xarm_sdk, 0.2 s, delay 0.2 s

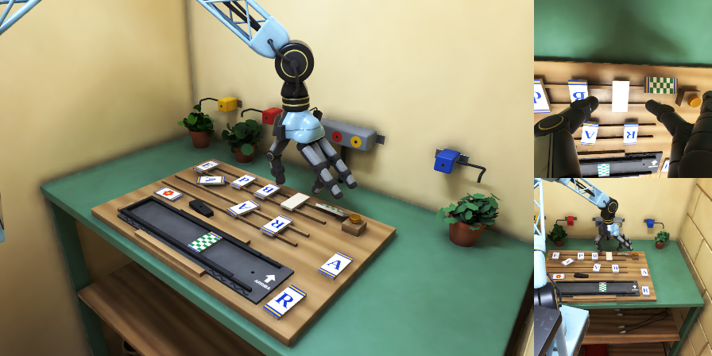R 753 -50 905, 2 -8 -100, 28 -96 8, 80, tips 0 -54 177, 30 125 157, 0 49 177, -30 124 157. Camera 231 -704 1330, 49 75 -45, 84 -55 1
arm.set_servo_cartesian([753.1, -50.5, 905.5, 175.3, -0.1, 16.6])
arm.set_gripper_position(447)
arm.move_thumb(0.0, -54.1, 176.5)
arm.move_index(30.3, 125.0, 156.5)
arm.move_middle(0.0, 49.3, 177.4)
arm.move_ring(-30.3, 124.3, 157.3)

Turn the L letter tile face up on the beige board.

arm.set_gripper_position(480)
arm.move_thumb(0.0, -57.3, 176.8)
arm.move_index(30.3, 124.9, 156.6)
arm.move_middle(0.0, 54.3, 178.8)
arm.move_ring(-30.3, 124.4, 157.2)
